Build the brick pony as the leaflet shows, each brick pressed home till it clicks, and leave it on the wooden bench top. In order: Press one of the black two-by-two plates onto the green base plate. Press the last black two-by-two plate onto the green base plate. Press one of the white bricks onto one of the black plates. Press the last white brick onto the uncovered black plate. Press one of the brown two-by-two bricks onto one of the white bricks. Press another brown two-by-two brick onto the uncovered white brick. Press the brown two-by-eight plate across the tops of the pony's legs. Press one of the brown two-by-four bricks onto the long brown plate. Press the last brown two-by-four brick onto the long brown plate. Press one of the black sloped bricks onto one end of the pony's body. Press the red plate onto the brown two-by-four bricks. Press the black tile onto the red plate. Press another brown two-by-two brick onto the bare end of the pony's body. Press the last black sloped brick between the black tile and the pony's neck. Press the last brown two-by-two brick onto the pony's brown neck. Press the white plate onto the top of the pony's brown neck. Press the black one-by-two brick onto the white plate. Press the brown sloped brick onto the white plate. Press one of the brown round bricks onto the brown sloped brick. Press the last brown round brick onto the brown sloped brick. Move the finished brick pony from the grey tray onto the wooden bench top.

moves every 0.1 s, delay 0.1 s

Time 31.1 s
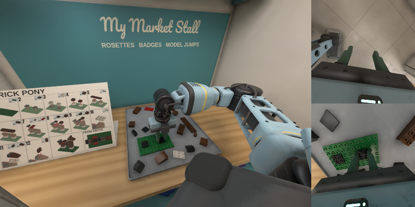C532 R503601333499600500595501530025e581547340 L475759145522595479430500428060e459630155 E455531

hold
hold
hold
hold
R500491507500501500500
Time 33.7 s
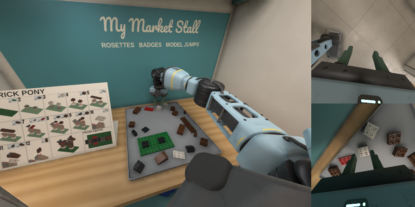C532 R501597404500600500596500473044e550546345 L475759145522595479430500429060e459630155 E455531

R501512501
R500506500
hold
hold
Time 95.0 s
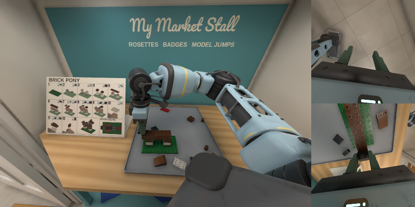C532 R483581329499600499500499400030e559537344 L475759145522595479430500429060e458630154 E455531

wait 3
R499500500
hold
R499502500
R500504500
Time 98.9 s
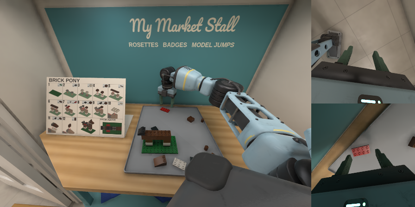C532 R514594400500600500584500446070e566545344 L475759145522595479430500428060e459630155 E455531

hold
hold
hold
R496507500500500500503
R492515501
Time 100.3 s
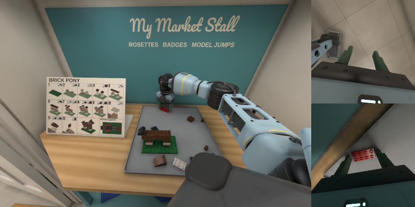C532 R511604401500600500584500446073e564548344 L475759145522595479430500429060e459630154 E455531

R500500500500500500460
R500500500500500500490
R500500500500500500490
R500500500500500500490
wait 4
R498496491500504500500
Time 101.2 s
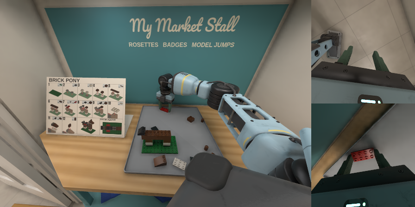C532 R511604400500600500584500446063e564548344 L475759145522595479430500428060e459630154 E455531

R495491480500508500500
R491485466500514500500
R487480455500519501500
R485477447500521501500
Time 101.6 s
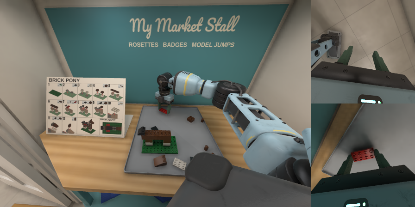C532 R509599390500600500575500434063e569547343 L475759145522595479430500428060e459630154 E455531

R485476443499523500500
R484475442499524500500
R484475442500524500500e503490498
R483474441500524501500e499488500
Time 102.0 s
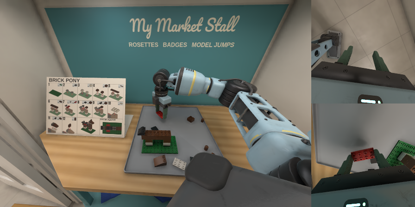C532 R502589365500600500548500413063e575544341 L475759145522595479430500429060e459630154 E455531

R483475441499524501500e493489501
R484479444499523500500e489490502
R486484448499521500500e486490502
R488494457499517500500
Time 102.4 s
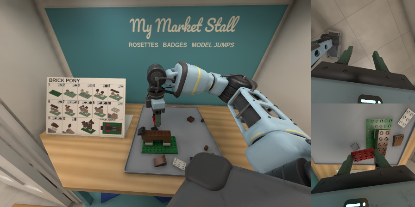C532 R496580341500600501516501401063e573540342 L475759145522595479430500428060e459630155 E455531

R491504467499513500500
R494510481499507500500
R497510493499503501500
R499507498
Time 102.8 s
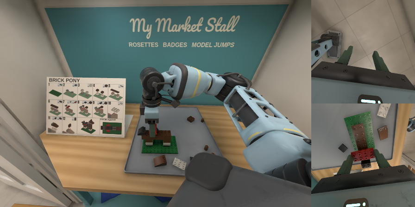C532 R493581329500600500500500400063e568538343 L475759145522595479430500428060e459630154 E455531

R500503499500500500500
hold
hold
hold
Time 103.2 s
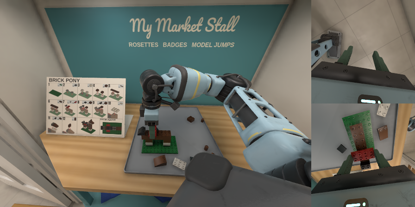C532 R493582329500600499500499400063e568539343 L475759145522595479430500428060e459630154 E455531

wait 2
R500501501
R499503501
R499504501
R500505500
R500507500
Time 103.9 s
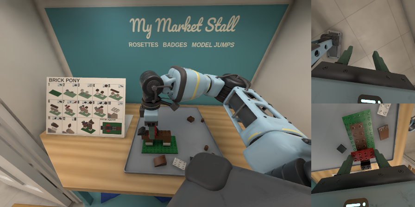C532 R493584329500600499500499400063e568540343 L475759145522595479430500428060e459630154 E455531

R501508500
R501511500
R502513500499500499500
hold
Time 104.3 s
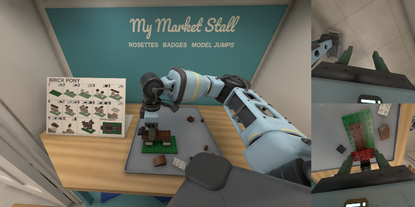C532 R493585329499600500500500400063e569540343 L475759145522595479430500429060e459630155 E455531

hold
R502512500
hold
R501511500
R501506500
R500501500500500500511
R500500500
R500499500
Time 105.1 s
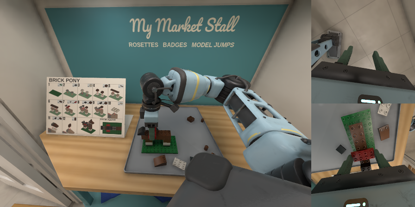C532 R493585329500600499500499400067e569540343 L475759145522595479430500428060e459630154 E455531

hold
hold
R500500500
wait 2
R500489501500501500500
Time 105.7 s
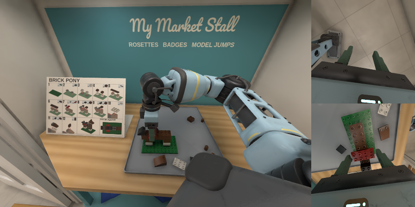C532 R493585329500600499500499400074e569540343 L475759145522595479430500428060e459630154 E455531

R500478504500504500500
R500471514501517500500e499485498
R501473525500532499471
R502489533500543500500
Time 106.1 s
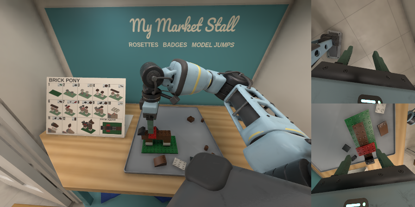C532 R493575333500600500482500402074e568537342 L475759145522595479430500428060e459630154 E455531

R502509537501547500500
R502526537501546500500
R502537533501541500500
R501539522501528500500e503511501
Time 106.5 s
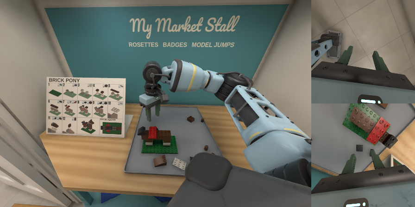C532 R493581348500600500425500434045e569538342 L475759145522595479430500428060e459630154 E455531

R501536511500515500500e502509500
R500526504500506500500
R500516501
R500507500
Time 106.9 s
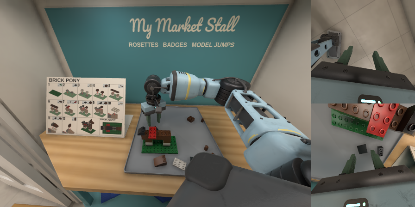C532 R494594353500600500412500452045e570542343 L475759145522595479430500428060e459630154 E455531

hold
hold
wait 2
R501508500
R502516500
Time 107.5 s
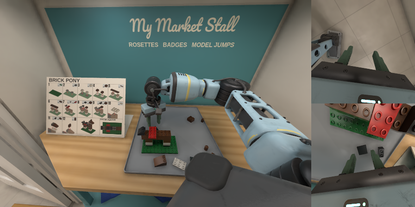C532 R494595353500600500413500451045e570543343 L475759145522595479430500428060e459630154 E455531

R502519500
R501516500
R501512500
R500507500
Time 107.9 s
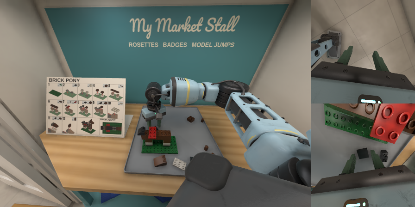C532 R494602353500600500413500451045e571546343 L475759145522595479430500428060e459630154 E455531

R500504500
R500501500
hold
R500500500500500500460
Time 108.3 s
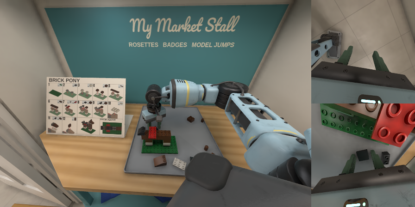C532 R494604353500600500413500451045e571546343 L475759145522595479430500428060e459630154 E455531

R500500500500500500460
R500500500500500500460
R500500500500500500469
hold
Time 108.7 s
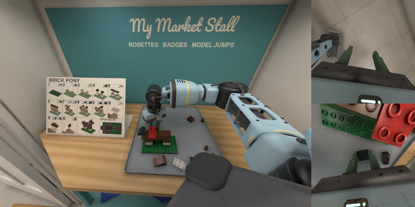C532 R494604353500600500413500451031e571546343 L475759145522595479430500428060e459630154 E455531

hold
R500490500
R500479499500501500500
R499466497500503500500
R499457493500505500500e500483499
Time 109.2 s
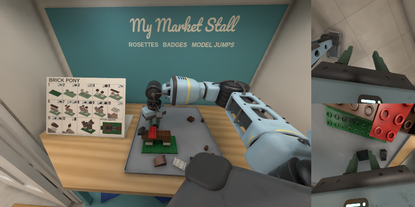C532 R494598353500600500412500452031e571545343 L475759145522595479430500428060e459630154 E455531

R499453485500509500500
R498456475500514500500
R497469465500521500500
R497483458499525500500
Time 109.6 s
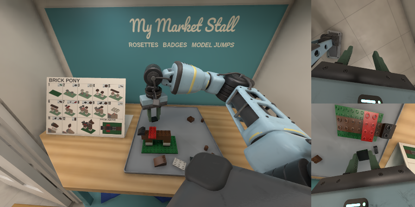C532 R494579345500600500405500468031e570538342 L475759145522595479430500429060e459630155 E455531

R498497462499523500500
R498507470499518501500
R498511483499511501500
R499510493500505500500
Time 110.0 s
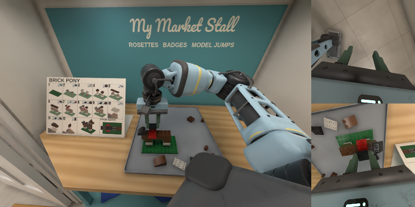C532 R493579330499600500400499498031e569537342 L475759145522595479430500428060e459630155 E455531

R500506498
R500502500500500500500
hold
hold
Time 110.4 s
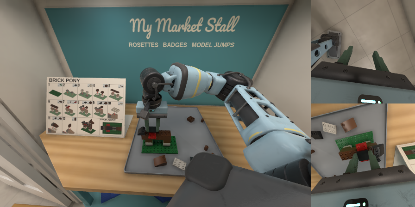C532 R493581329499600500400499500031e569537342 L475759145522595479430500428060e459630155 E455531

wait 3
R500502500e501497499
R500504500
R500504500
R500505500
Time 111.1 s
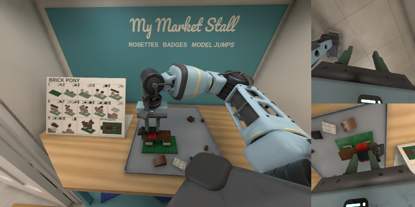C532 R493582329499600500400499500031e569537342 L475759145522595479430500429060e459630154 E455531

R500507500
R501508500
R501511500499500499500
R502512500
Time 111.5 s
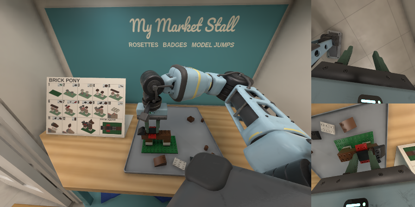C532 R493583329499600500400499500031e569537342 L475759145522595479430500429060e459630154 E455531

R502513500
hold
hold
R501506500
R500501500500500500510
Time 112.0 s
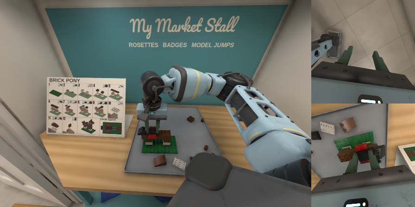C532 R493584330499600500400499500031e569538343 L475759145522595479430500428060e459630155 E455531

R500500500500500500508
hold
hold
hold
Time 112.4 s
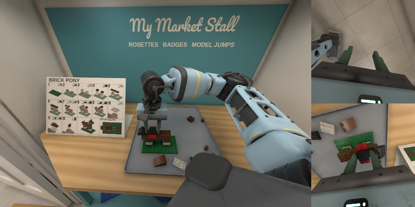C532 R493584329499600500400499500039e569538342 L475759145522595479430500429060e459630154 E455531

hold
R502490501
R506481504500498500500
R519486514500493500500
R534498526500489500506
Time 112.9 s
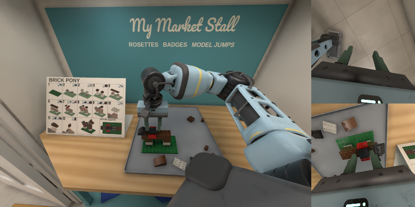C532 R494580330499600500400499499039e570537342 L475759145522595479430500429060e459630154 E455531

R545507534500486500500
R549512538500484499500
R550514538500483499500
R550515538500483499500
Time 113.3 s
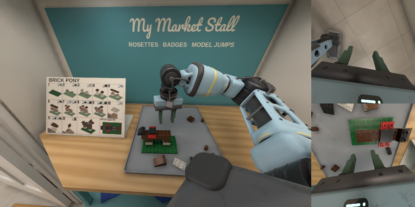C532 R511581343499600499402499480045e587542337 L475759145522595479430500428060e459630154 E455531

R551515538501483499500
R550514537501483499500
R547513535500484500500
R542512532500486500500
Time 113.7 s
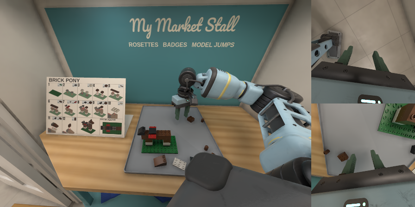C532 R533588360500600500410500456045e602546328 L475759145522595479430500428060e459630154 E455531

R534512526500488499500
R526511520501491499500
R515511511501495500500
R506510504
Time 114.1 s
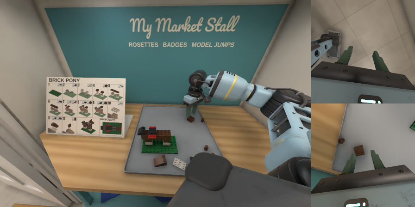C532 R548593372500600500419500441045e607547324 L475759145522595479430500428060e459630154 E455531

R501506501500499500500
hold
hold
hold
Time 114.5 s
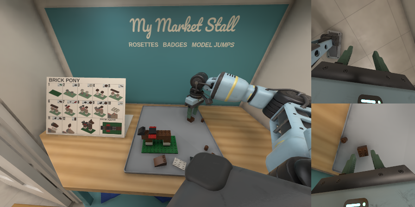C532 R549595373500600500421500439045e608548323 L475759145522595479430500428060e459630154 E455531

hold
R500510500
R500519500
R500519500
R500512500
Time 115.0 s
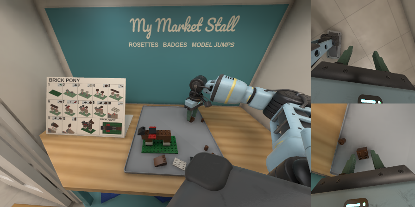C532 R549600373500600500421500439045e608548323 L475759145522595479430500428060e459630154 E455531

R500506500
hold
hold
R500500500500500500460
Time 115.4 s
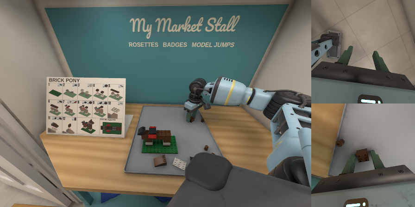C532 R549603373500600500421500439045e608548323 L475759145522595479430500428060e459630154 E455531

R500500500500500500460
R500500500500500500461
hold
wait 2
R494495493500496500500
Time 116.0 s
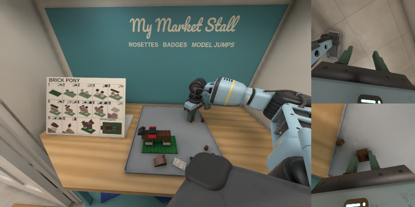C532 R549603373500600500421500439030e608548323 L475759145522595479430500428060e459630154 E455531

R486489485500491500500
R475482475500485500500
R468477467499480500500
R463473461499477500500
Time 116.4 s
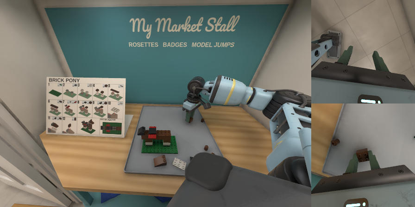C532 R543598367500600500429500430030e607548323 L475759145522595479430500428060e459630154 E455531

R460471459499475500500
R459470458499474501500
R460471458499474501500
R462474459499475500500e470490519
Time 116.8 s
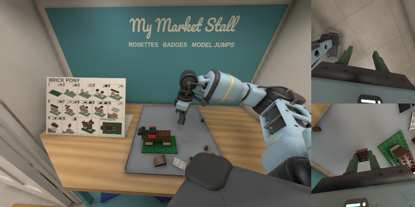C532 R527586349500600500459500409030e600546329 L475759145522595479430500428060e459630154 E455531

R463479461499477500500e468487518 Le500500500
R469491468499481501500
R477502476499486501500
R487508486499492500500
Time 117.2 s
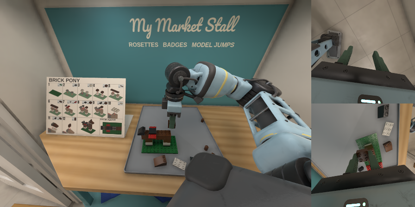C532 R513578333500600500492499400030e588542337 L475759145523595479430500428060e459630154 E455531

R495510495500496500500
R499507499
hold
hold
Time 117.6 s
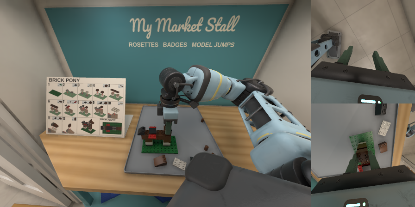C532 R509581329500600499500499400030e584543338 L475759145522595479430500429060e459630154 E455531

hold
R500500500
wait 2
R500502501
R500503501
R500504500
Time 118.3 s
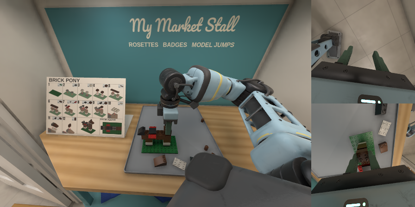C532 R509582329499600499500499400030e584543338 L475759145522595479430500428060e459630154 E455531

R500505500
R500506500
R500508500
R501511500499500499500
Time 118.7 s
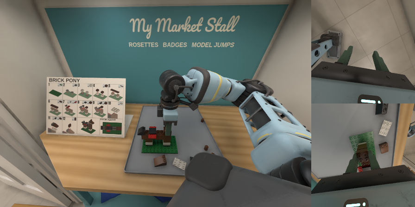C532 R509583329499600499500499400030e585543338 L475759145522595479430500429060e459630154 E455531

R501512500
R501512500
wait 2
R501506500499500500500
R500501500499500500512
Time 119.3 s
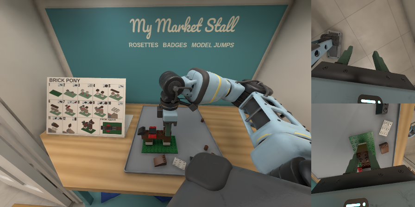C532 R509584330500600500500500400030e585544338 L475759145522595479430500428060e459630155 E455531

R500500500
hold
hold
hold
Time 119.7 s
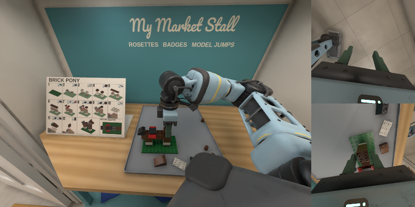C532 R509584329500600499500499400042e585544338 L475759145522595479430500429060e459630154 E455531

hold
R501487501500502500500
R505476502500508500500
R515475507501524500500
R525482512501541500495
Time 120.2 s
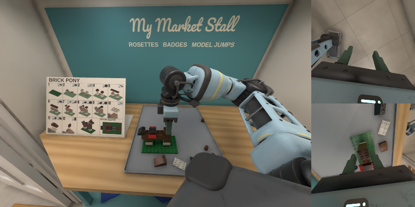C532 R510579329499600499495499400042e585542338 L475759145522595479430500428060e459630154 E455531

R531496514500550500500
R533510515500552500500
R533520515500552499500
R531524514500549499500
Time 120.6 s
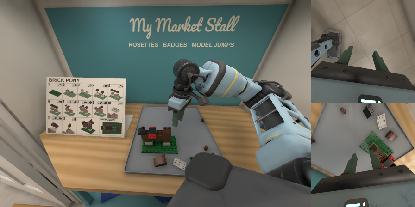C532 R522576335499600500433499426037e596544332 L475759145522595479430500428060e459630154 E455531

R527527511501542499500
R521528509501534500500
R513523506500521500500
R506515503500510500500
